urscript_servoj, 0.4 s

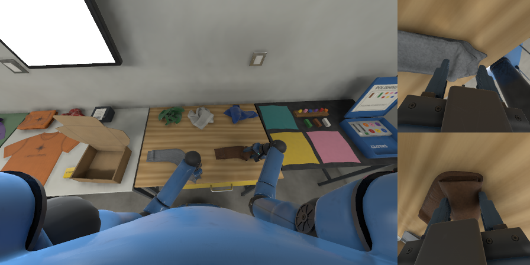R joints 30 6 90 25 -92 9, 480 -333 829, 25 35 -90, -54 -73 -43, 52. L joints -35 -5 108 0 -103 -16, 343 28 841, 0 0 -100, -78 -63 0, 50. Torso joints 728. Base. Head 0 56. Camera 101 0 1642, 56 0 -83, 0 -100 0
servoj([0.5164, 0.1064, 1.5668, 0.4415, -1.6135, 0.1502]) # right
rq_move(113) # right
servoj([-0.6194, -0.0841, 1.8857, 0.0018, -1.8057, -0.2744]) # left
rq_move(119) # left
set_torso([0.728])
set_base([0.000, 0.000, 0.0000])
set_head([0.0007, 0.9774])

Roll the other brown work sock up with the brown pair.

servoj([0.5154, 0.1062, 1.5673, 0.4422, -1.6134, 0.1512]) # right
rq_move(141) # right
set_base([0.000, 0.000, 0.0003])
